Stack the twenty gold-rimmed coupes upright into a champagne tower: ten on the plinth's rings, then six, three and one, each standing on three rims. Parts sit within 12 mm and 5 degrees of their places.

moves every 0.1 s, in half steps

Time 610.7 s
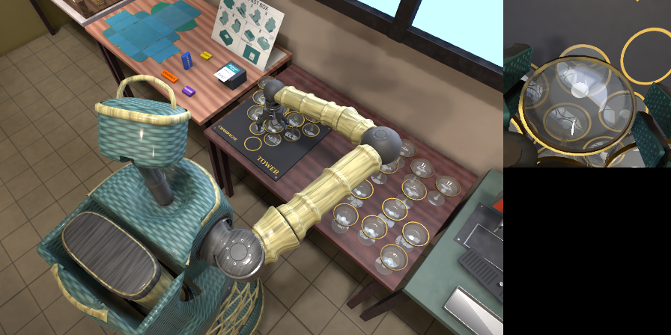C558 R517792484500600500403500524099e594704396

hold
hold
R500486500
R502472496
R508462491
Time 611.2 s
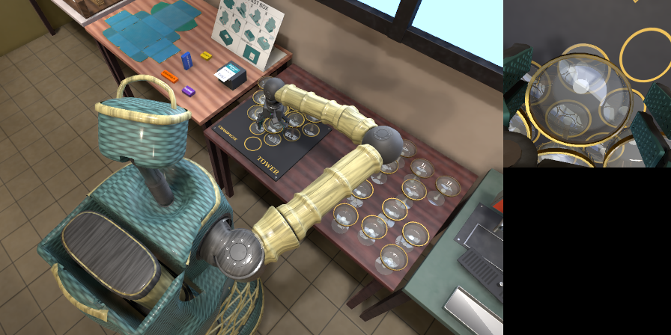C558 R518788483500600500403500524099e594703395

R517460482500502500513
R536464468500506500500
R554472449500508500500e541488432
R570482437500512500500e548496417
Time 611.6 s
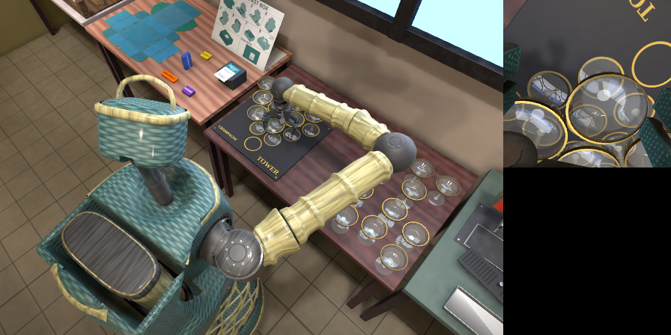C558 R525782477500600500404500528112e600699385

R578488431500516500500e547498410
R579494428500518500500
R578496427498518501500
R577500430497518500500
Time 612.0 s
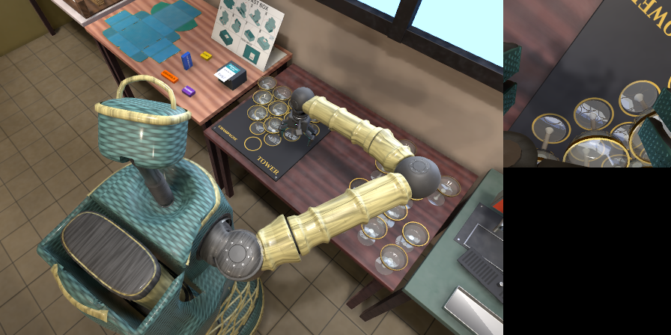C558 R544780460499600501409499541112e610698365

R580502430497518500500
R579504428499518498500e528510401
R578504427499518498500e526514398
R579504428500518500500e520514397
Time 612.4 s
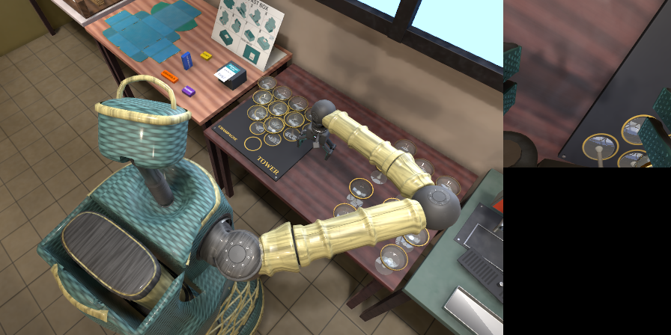C558 R561781445500600501415500553112e617700343

R578502431500516500500e514512399
R577502430497518500500e512514399
R577502430497518500500
R577504430499518498500
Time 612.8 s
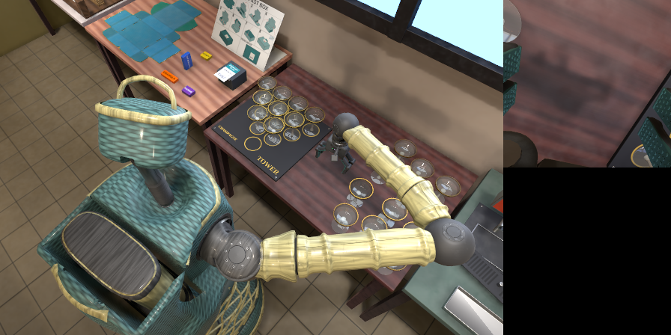C558 R579782430500600500423499564112e619703321

R579506428499518498500
R577506430500518500500
R577508432500516500500
R570508437499516498500
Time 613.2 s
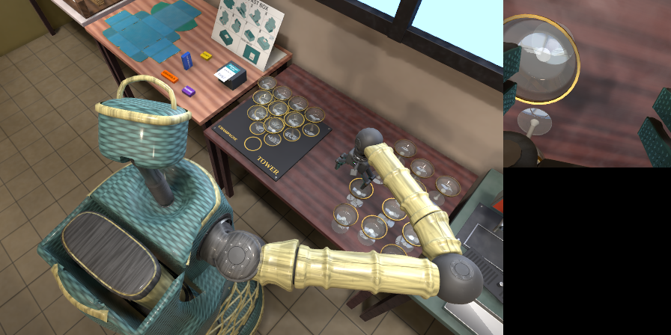C558 R596783415499600501432499573112e618706299

R559510446499514498500e490526437
R541512462499508498500e492520453
R525512476499504498500
R511506492
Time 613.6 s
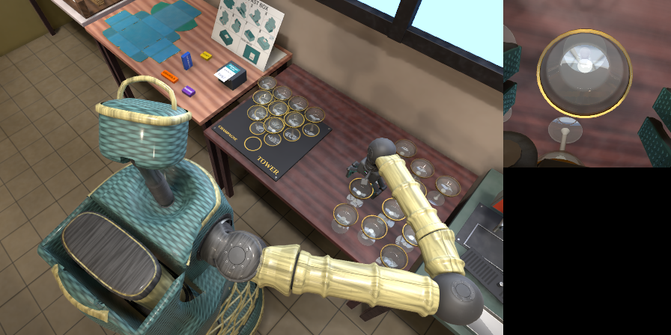C558 R604786407500600500436500577112e617710289

hold
hold
hold
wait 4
R497512500
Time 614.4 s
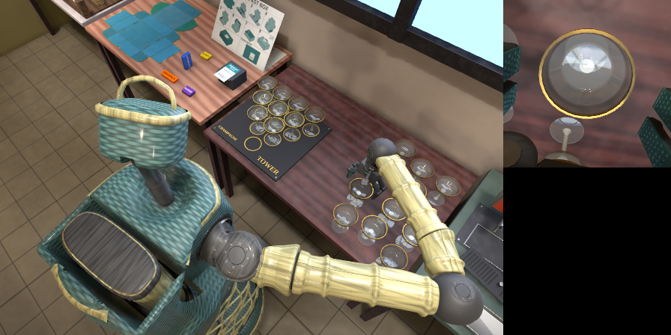C558 R604786407500600500436500577112e617710289

R497528500
R498540501
R500542500
R500534500
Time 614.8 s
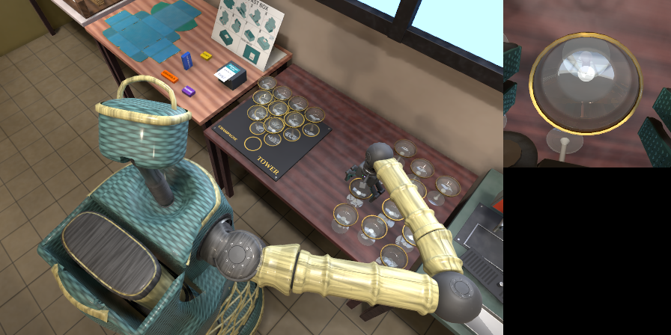C558 R604792407500600500436500577112e617712290

R499522498
R498508501
R498502501
hold
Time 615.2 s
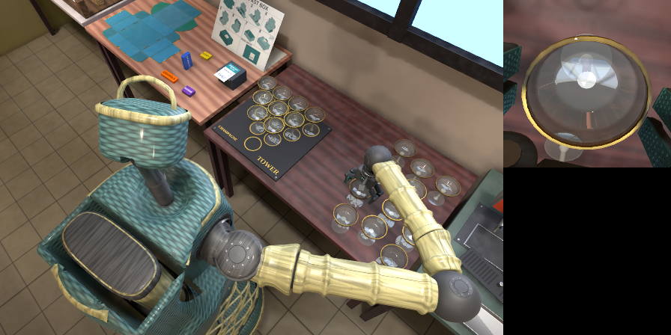C558 R604796407500600500436500577112e617712290

R500498500500500500460
R500498500500500500460
R498498501500500500460
R497502500500500500460
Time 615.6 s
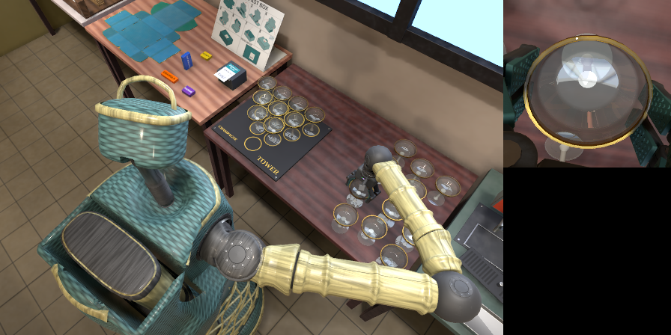C558 R604796407500600500436500577090e617712290

R498500501500500500490
R500500500500500500490
R500492500500500500490
R499478498
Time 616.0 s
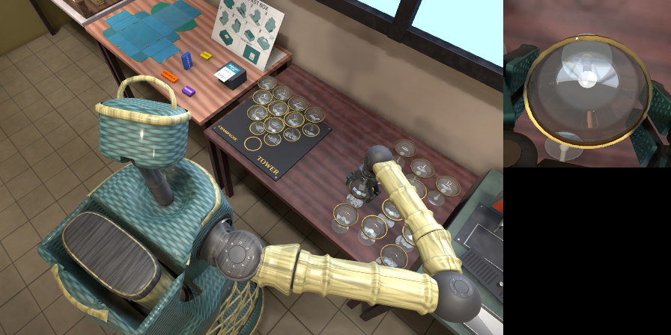C558 R604796407500600500436500577090e617712290

R491458504
R480442513
R462436526
R440436543e507478550
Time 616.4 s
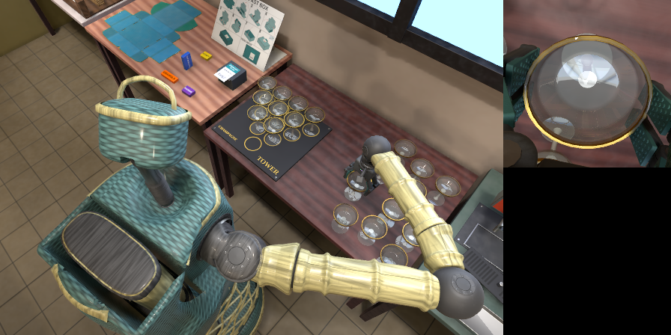C558 R600785410500600501436500577090e617709292

R422444556498498501500
R414454562498496501500
R411462562
R408464561
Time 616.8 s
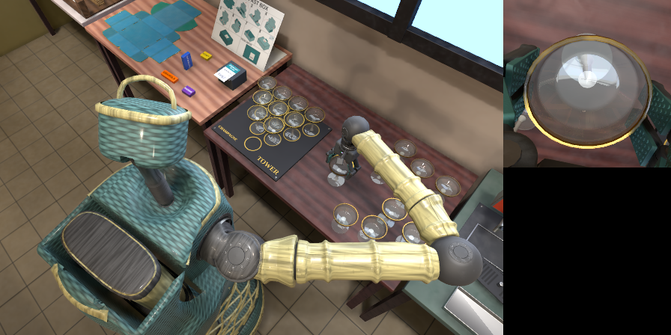C558 R580774424500600499435500576090e619702309

R408468564501498502500e500472590
R408472564e494478599
R408474564500496500500
R408472564
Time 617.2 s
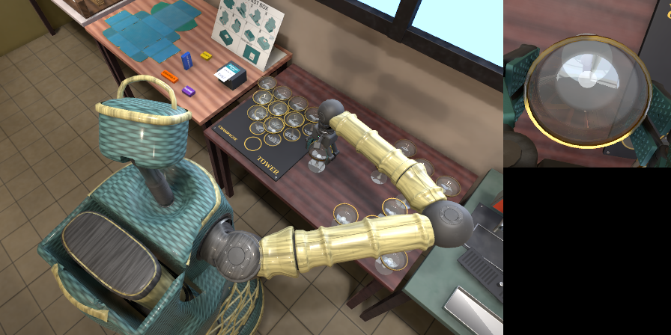C558 R560768437500600500433500575090e618695330

R406472565
R406472565501498502500
R408472564e471478602
R408474564500498500500e467480602
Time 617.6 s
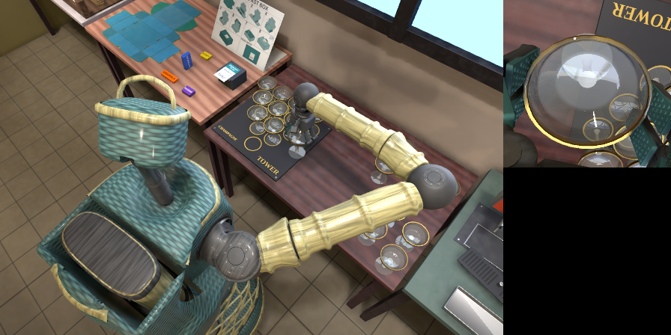C558 R543763449500600500433500574090e612689352

R408474564500498500500
R408474564501496502500
R408472564
R408472564502498499500
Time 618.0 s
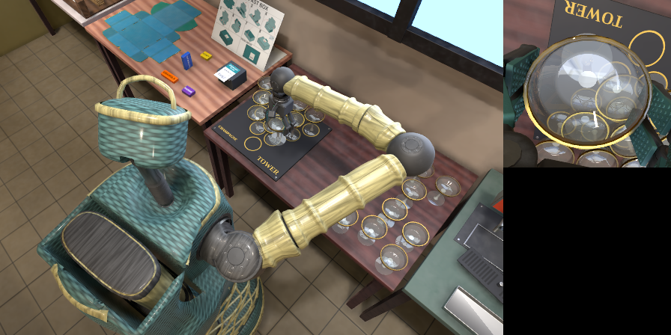C558 R521757464500600500431500573090e602683373

R410478563502498499500e444484592
R410486563
R419506558501498502500
R430532550
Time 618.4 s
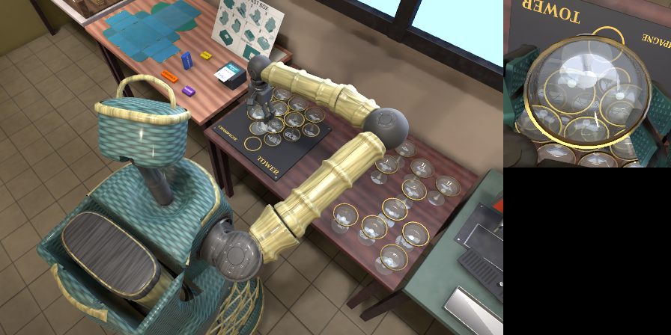C558 R502756477500600500430500572090e589680393

R444564539501498502500
R460590527500496500500
R479598516
R492598506
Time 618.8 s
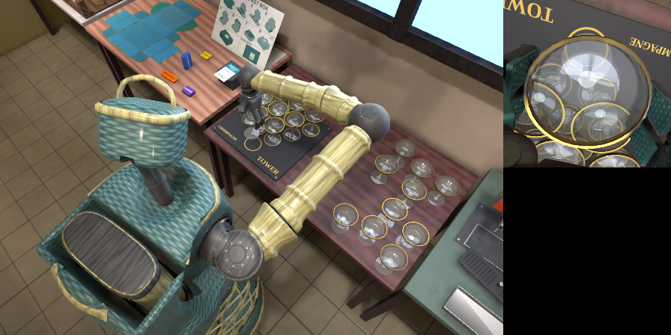C558 R494775482500600499429501570090e582688405

R498582501503498500500
R502558499e505538506
R502530499
R502512499
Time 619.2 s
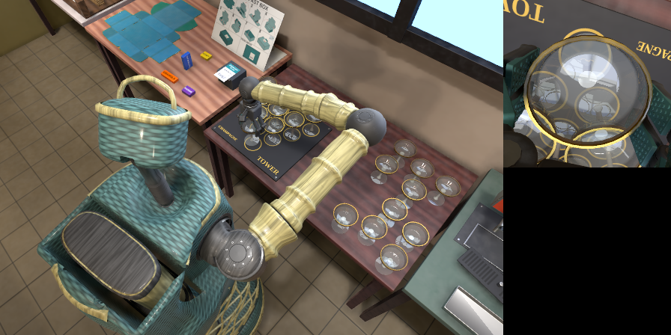C558 R494786482500600500428500570090e583696407

hold
hold
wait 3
R500498497
hold
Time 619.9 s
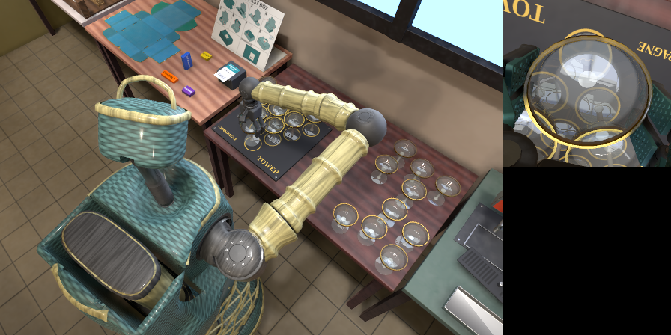C558 R494786482500600500428500570090e583696407

R500500500
hold
hold
R500506500
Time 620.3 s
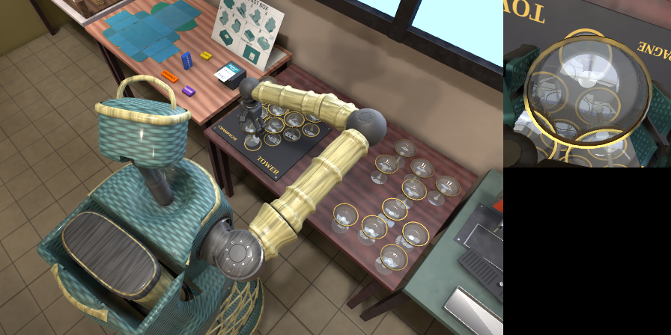C558 R495786482500600500428500570090e583696407

R502514499
R500522500
R500526500
R500524500
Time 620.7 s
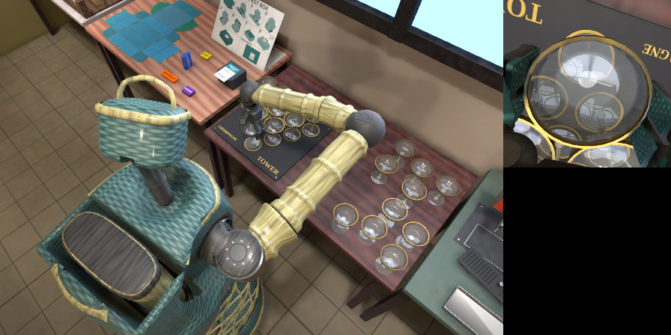C558 R495791482500600500428500570090e583699407

R500518500
R500510500
R497506500501500502522
hold
